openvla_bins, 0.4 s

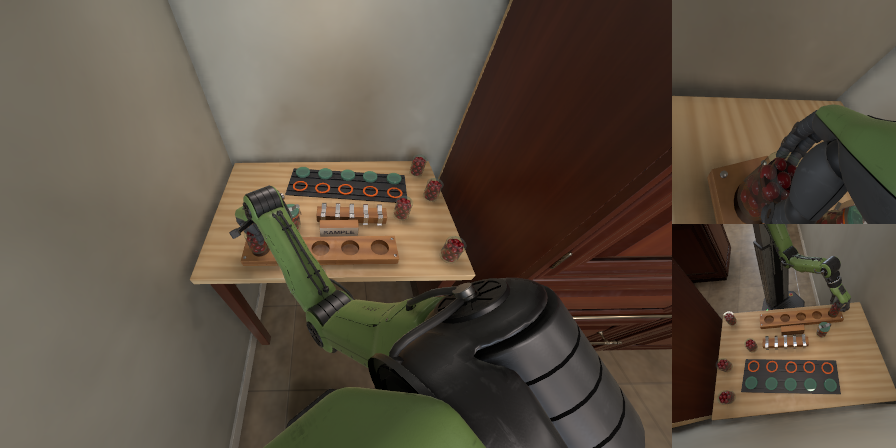R -242 31 742, 0 64 77, -69 -55 46, 49, tips 15 14 124, 24 78 125, 7 78 125, -10 43 55. Base. Camera 698, 0 -64 -77

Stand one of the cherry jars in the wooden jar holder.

129 130 130 130 126 122 91 128 126 128 128 129 128 127 129 128 128 128 128 128 128 128
